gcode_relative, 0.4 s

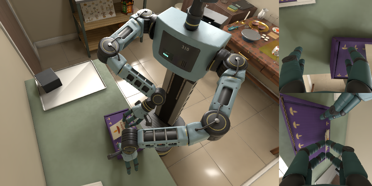R 449 -10 939, 62 -31 -73, 65 -32 69, 0, tips 18 -7 131, 19 8 131, -19 7 131, -19 -7 131. L 559 97 894, 3 -3 -100, -42 -91 1, 112, tips 19 65 131, 19 -66 131, -19 -66 132, -19 63 132. Base. Camera 731 248 1723, -48 -34 -81, -65 76 7

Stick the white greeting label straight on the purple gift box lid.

T1 G91 G1 X-10.2 Y4.6 Z-30.6 A-1.0 B-1.6 C0.0 S0.0
T2 G91 G1 X-19.5 Y-33.5 Z8.5 A-1.4 B0.8 C-0.9 S111.7
T2 M100 (thumb) 0.6 1.1 -0.2
T2 M100 (ring) 0.0 2.8 -0.2
